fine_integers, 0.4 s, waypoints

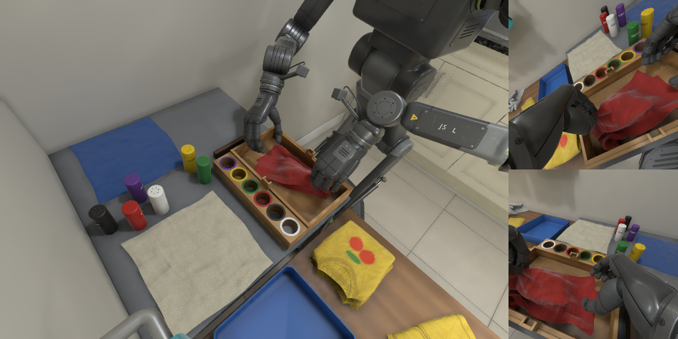R 423 30 86, -9 49 -86, 98 17 -1, 50, tips 14 15 124, 21 79 125, 4 79 125, -13 80 122, -28 81 110. L 373 189 89, -7 -12 -99, -98 -19 9, 0, tips 15 -47 121, 17 -59 126, 4 -53 124, -12 -51 122, -28 -53 109. Base. Camera 755 425 608, -37 -50 -78, -86 50 8
42306,2983,8612,-17353,-20656,-4599,4955,1444,1463,12428,2115,7897,12518,383,7938,12534,-1281,8011,12195,-2782,8140,10955,37319,18873,8877,23151,-19079,373,0,1487,-4712,12068,1701,-5876,12566,359,-5348,12361,-1243,-5117,12206,-2807,-5298,10939,0,0,0

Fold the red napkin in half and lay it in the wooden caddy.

42311,2969,8598,-17354,-20655,-4597,4981,1453,1439,12428,2108,7836,12521,385,7951,12533,-1278,8032,12197,-2704,8120,10950,37312,19006,9893,23039,-19235,881,10,1873,-6822,10940,1956,-3883,11746,475,-4847,12151,-1244,-5179,12205,-2798,-5294,10940,0,-2,-3
